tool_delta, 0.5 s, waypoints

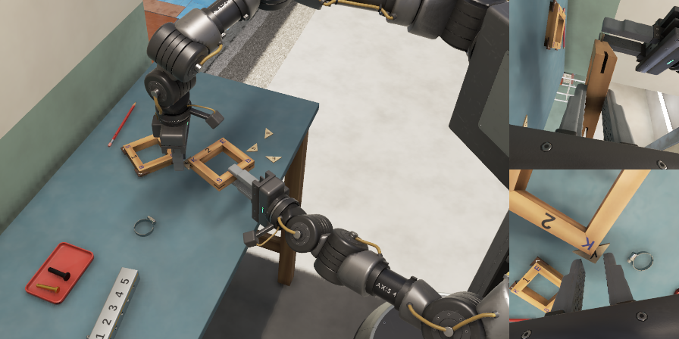R -151 882 863, 0 100 0, -2 0 -100, 23. L -33 889 827, -69 1 72, 0 -100 0, 19. Camera 1014, 1 73 69, 100 -1 0

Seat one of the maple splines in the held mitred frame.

R507500501 L500500500500500500481
